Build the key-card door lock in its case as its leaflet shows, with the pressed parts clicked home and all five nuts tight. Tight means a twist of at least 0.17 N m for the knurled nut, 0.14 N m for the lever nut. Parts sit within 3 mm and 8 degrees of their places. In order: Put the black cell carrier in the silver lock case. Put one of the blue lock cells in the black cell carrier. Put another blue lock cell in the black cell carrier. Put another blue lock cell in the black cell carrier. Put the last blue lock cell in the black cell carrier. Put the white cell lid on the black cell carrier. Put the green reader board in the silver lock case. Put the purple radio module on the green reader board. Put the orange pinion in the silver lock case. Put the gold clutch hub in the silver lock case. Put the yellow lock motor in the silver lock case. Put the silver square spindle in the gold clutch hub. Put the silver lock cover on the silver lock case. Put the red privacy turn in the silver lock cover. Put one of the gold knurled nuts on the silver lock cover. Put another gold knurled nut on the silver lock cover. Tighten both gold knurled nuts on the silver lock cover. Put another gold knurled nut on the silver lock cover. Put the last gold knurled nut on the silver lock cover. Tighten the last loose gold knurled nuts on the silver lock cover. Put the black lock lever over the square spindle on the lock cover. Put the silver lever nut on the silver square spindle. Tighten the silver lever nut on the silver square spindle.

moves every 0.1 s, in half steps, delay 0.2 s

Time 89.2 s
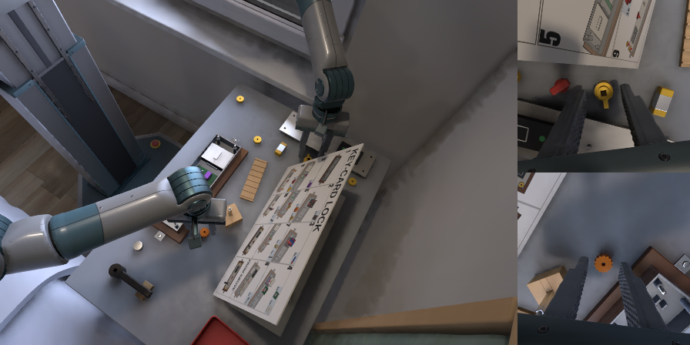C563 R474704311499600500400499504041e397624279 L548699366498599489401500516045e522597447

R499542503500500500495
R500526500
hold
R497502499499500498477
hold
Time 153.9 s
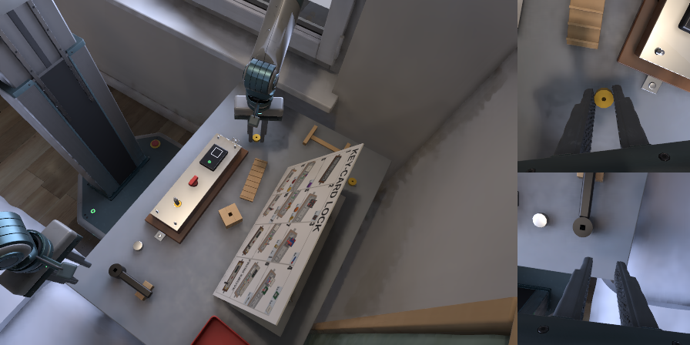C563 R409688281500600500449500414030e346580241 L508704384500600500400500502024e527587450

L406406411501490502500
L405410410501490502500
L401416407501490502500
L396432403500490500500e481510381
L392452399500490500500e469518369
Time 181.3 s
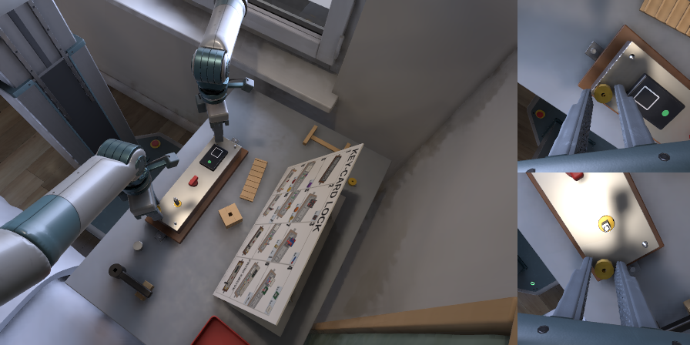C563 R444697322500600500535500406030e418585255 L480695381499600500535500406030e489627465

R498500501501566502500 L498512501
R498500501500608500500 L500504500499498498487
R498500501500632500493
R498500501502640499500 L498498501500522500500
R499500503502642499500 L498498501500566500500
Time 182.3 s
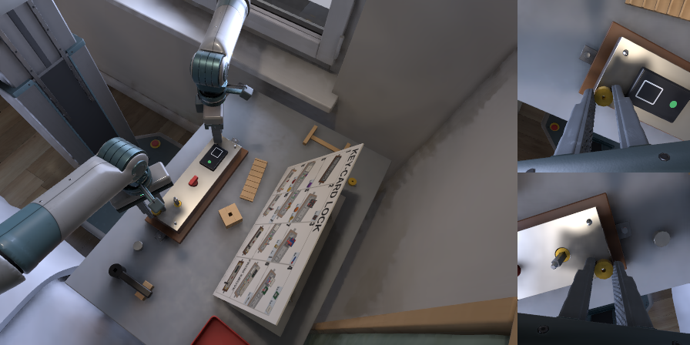C563 R444697322499600500416499446024e399601256 L480697381501600500505500400023e492625464

R499500503499642498500 L498498501500640500500e565448473
R499500503501642497500 L498498501500638500500
R499500503501642497500 L498498501500638500500
R499498503501642497500 L498498501500640500500
R499498503500642500500 L498498501500640500500e552448462
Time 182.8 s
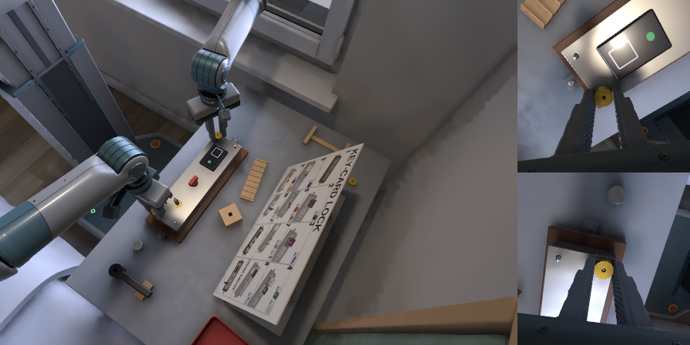C563 R443697322499600500417500556024e387612262 L480697381500600500410500456023e506614460

R499498503500640500500 L498498501500640500500
R499498503500640500500 L498498501500640500500
R499498503499642498500 L498498501500640500500
R499498503499642498500 L498498501500640500500e544444449
R499498503499642498500 L498498501500640500500
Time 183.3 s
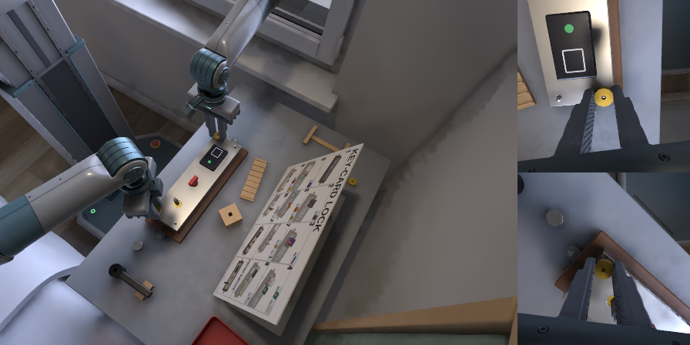C563 R443697322499600500509500600024e376623271 L480697381500600500418500557023e517603452

R499498503500642500500 L498498501500640500500
R499498503500642500500 L498498501500640500500
R499498503500642500500 L498498501500640500500
R499498503500642500500 L498498501500640500500
R499498503500640500500 L498498501500640500500e524434419
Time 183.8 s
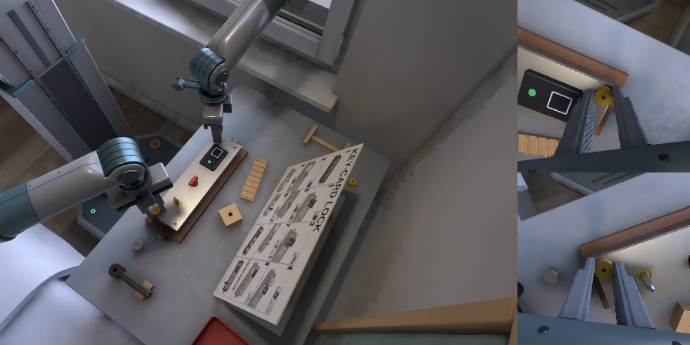C563 R443697322500600500592500540024e366634287 L480697381500600500511500599023e526591441

R498498501500620500500 L498498501500640500500
R498498501500576500500 L498498501500640500500
L498498501500638500500
L498498501500638500500
L498498501500618500500
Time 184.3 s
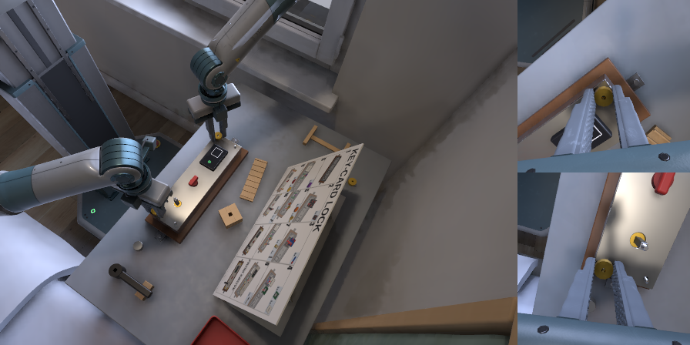C563 R443697322500600500591500459024e361642307 L480697381500600500592501539023e531577424

L498498501502574499500
hold
hold
hold
hold
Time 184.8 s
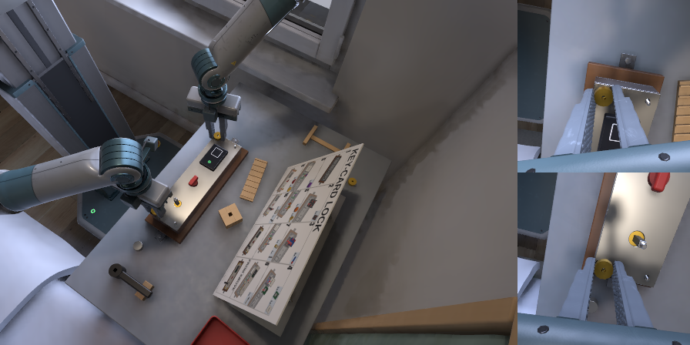C563 R443697322500600500590500457024e361642309 L480697381500600501597500476023e530567408

R499498503500454500515 L498488501500500500514e504498511
R499498503500406500507 L497482499500494500507e508504530
R498498501500376500500 L498482501499458498500e510528564
R499498498500370500500 L498492501499416498500
R497500499502368499500 L499498503500384500500
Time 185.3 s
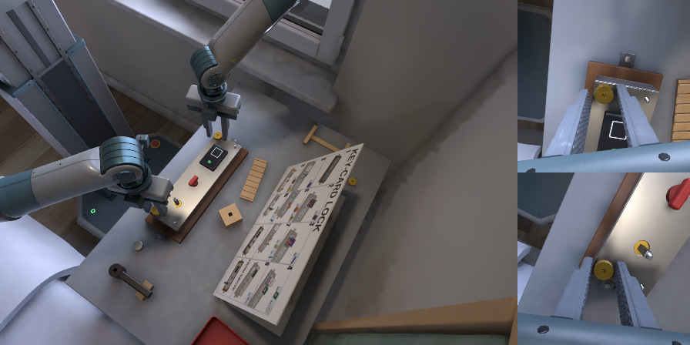C563 R444697322500600500599500489031e362641303 L480695380500600501598500479030e531567410

R498498501502366499500 L501498502500368500500
R498498501503362501500 L501498502500362500500
R498498501501362502500 L499500503499360498500
R497498499501360502500 L499500503499360498500
R498498501502360499500 L499500503499360498500
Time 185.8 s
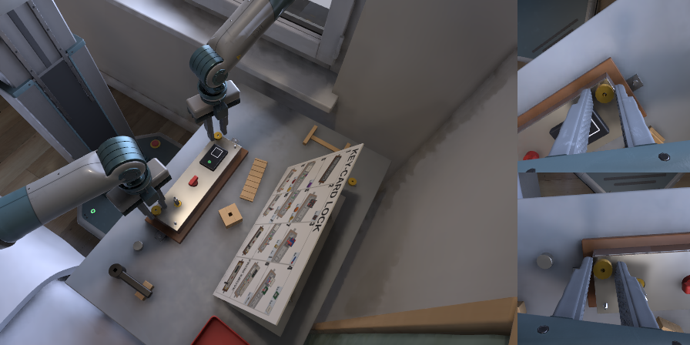C563 R444697322500600500561500579031e369631282 L480695381499600501577500564030e531579428

R498498501502360499500 L500498500499362498500
R498498501503362501500 L498500501499362498500
R497498499501362502500 L498500501499360498500
R498498501501360502500 L499500503500360500500e463552547
R498498501500360500500 L500498500500360500500
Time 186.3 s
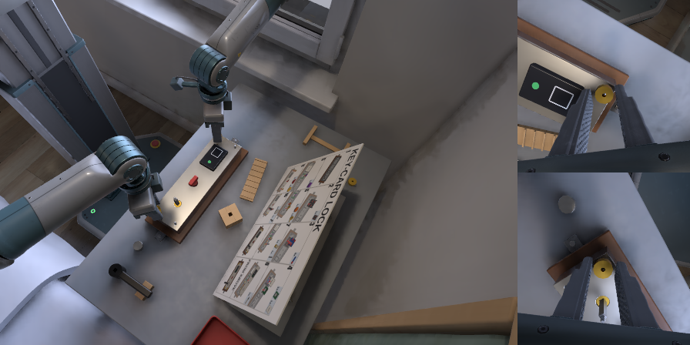C563 R444697322500600500461500592031e379620268 L480695381499600500482500598030e524593444

R498498501500360500500 L500498500500360500500
R497498499501362502500 L498500501502360499500
R497498499501360502500 L498500501501360497500
R498498501501360502500 L498500501501362497500e453548530
R498500501501360502500 L498498501499362498500
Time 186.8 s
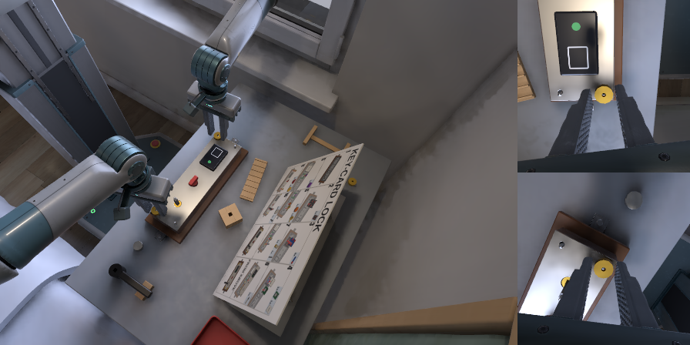C563 R444697322500600499401500511031e390610260 L480695381499600500405499532030e515605454

R500498500501362502500e565442480 L498498501499360498500
R498498501501362502500 L498500501500360500500
R498498501500366500500 L498500501500366500500
R498498501500374500500 L498500501500374500500e453538514
R498498501500376500500 L498498501501378497500e458532511
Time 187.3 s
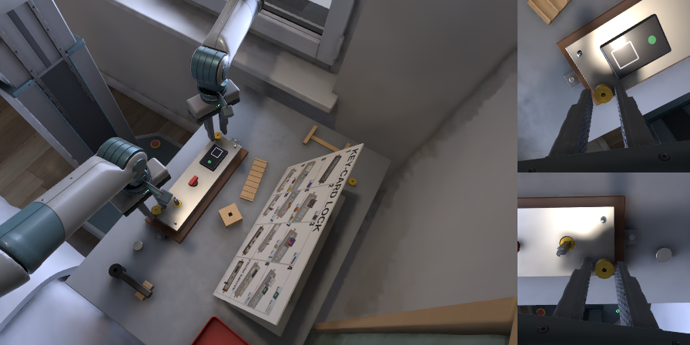C563 R444697322500600500442500419031e403598255 L480695380499600500426500433030e504616461

R498498501501372502500 L498498501501372497500
R497498499501388502500 L498498501499366498500
R499498498500428500500 L498500501500362500500e427548510
R498498501500468500487 L499504503500382500500
R498498501 L498512501502426499500
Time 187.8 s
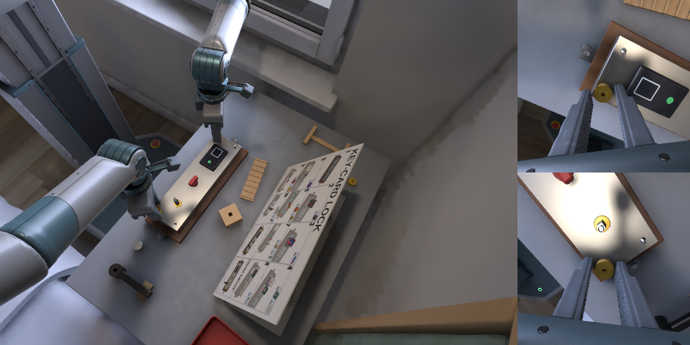C563 R444697322500600500529500404031e416586254 L480695381500600500515500401030e492625464

R498498501500520500500 L498514501
R498500501500566500500e471526498 L498510501
R498500501500608500492 L500504500499500498487
R498500501500632500500 L498500501
R499500503500640500500 L498498501499522498500
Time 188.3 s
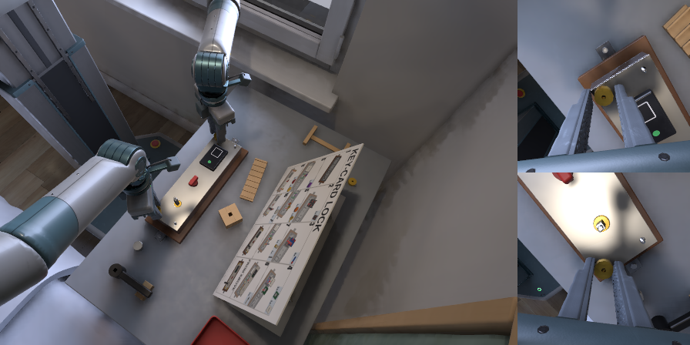C563 R444697322500600500515500401024e416586254 L480697381499600501555501416030e482631465

R499500503500640500500 L498500501499566498500
R499500503500640500500 L498500501498608501492e568460493
R499500503500640500500 L498500501498630501500
R499500503500642500500 L498500501498638501500
R499500503502642499500e445550521 L498500501500638500500e572448481
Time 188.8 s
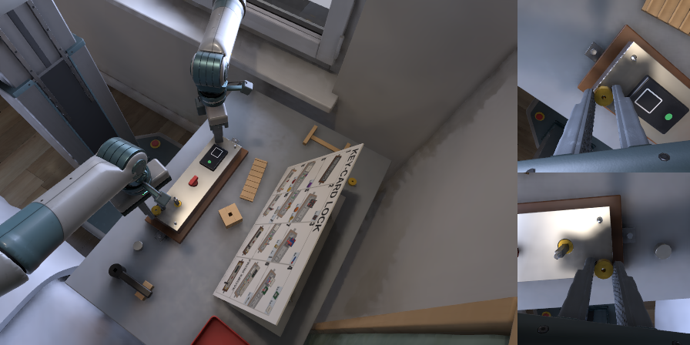C563 R444697322500600500422500437024e402599255 L480697381500600500515500401024e488628465

R499500503502642499500 L498500501500640500500
R499500503502640499500 L498500501500640500500
R499500503500640500500 L498500501500640500500
R499500503500642500500 L498500501500640500500e558448468
R499500503500642500500 L498500501500640500500
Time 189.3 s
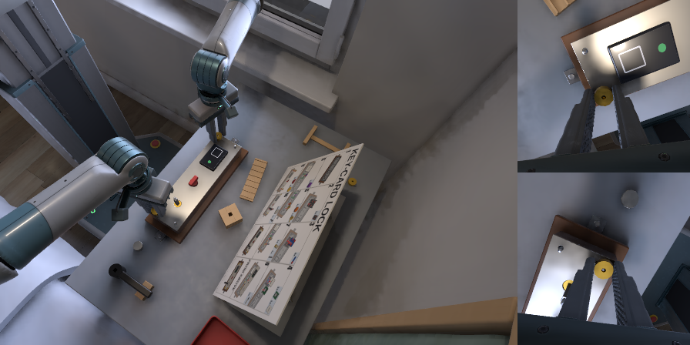C563 R444697322500600500407500537024e389610260 L480697381500600500421500438024e503617461

R499500503499642498500 L498500501500640500500
R499500503499642498500 L498500501500640500500
R499498503499640498500 L498500501500640500500e548448455
R499498503499640498500 L498500501500640500500
R499498503500640500500 L498498501500640500500
